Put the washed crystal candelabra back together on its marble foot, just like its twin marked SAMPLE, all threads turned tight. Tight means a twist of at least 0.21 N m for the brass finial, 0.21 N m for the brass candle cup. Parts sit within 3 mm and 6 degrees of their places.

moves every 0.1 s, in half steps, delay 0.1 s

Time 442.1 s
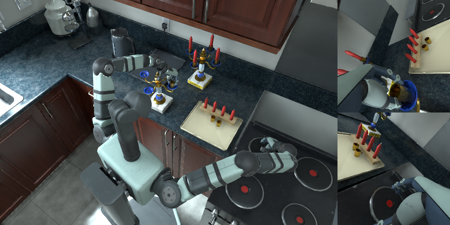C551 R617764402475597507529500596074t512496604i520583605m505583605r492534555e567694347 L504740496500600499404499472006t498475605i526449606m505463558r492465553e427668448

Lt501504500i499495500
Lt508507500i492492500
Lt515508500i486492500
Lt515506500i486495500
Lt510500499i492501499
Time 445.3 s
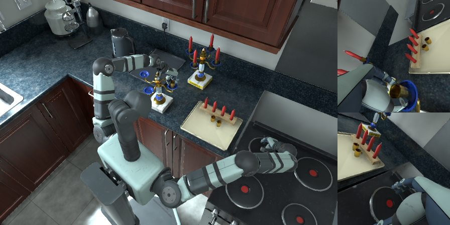C551 R617764402475597507529500596074t512496604i520583605m505583605r492534555e567694347 L504740496500600499404499472014t511480605i513444606m505463558r492465553e427668448

Lt496486498i505513497
Lt497485498i503513497
Lt499485499i501513497
Li499513497
Lt496498500i503502500
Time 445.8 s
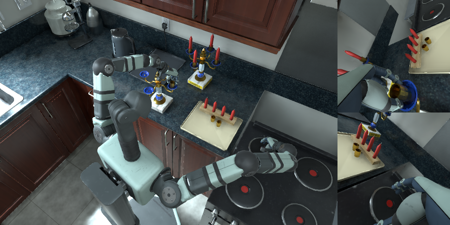C551 R617763402475597507529500596074t512496604i520583605m505583605r492534555e567694347 L504740496500600499404499472008t501476605i524448606m505463558r492465553e427668448

Lt495501499i504498500
Lt496502499
Lt502505500i498494500
Lt510508500i491492499
L497500497t516508500i485492500
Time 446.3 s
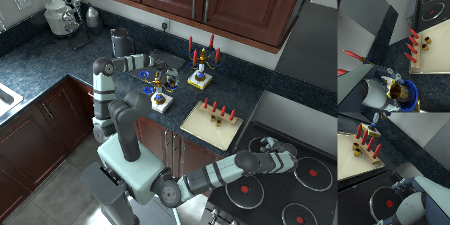C551 R617764402475597507529500596074t512496604i520583605m505583605r492534555e567694347 L504740497500600499404499472010t496477604i528447606m505463558r492465553e427668448

Lt514504500i487496500
Lt509498500i493502500
Lt503491499i498509499
Lt501487498i501513498
Lt498489498i502512498
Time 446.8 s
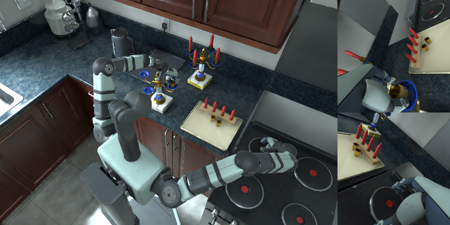C551 R617763402475597507529500596074t512496604i520583605m505583605r492534555e567694347 L504741496500600499404499472016t513481605i512442606m505463558r492465553e427668448

hold
Lt497489498i503511497
Lt496489498i503511497
Lt495487498i504512497
Lt495486498i504512497
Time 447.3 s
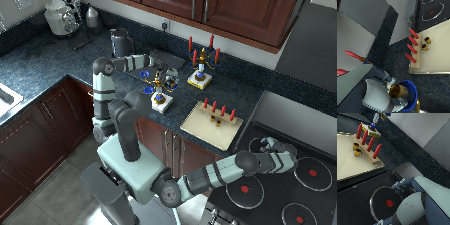C551 R617764402475597507529500596074t512496604i520583605m505583605r492534555e567694347 L504741496500600499404499472014t510480605i515444606m505463558r492465553e427668448

Lt496485498i504513497
Lt498485498i502513497
Li500513497
Lt496497500i503503500
Lt495500500i504500500
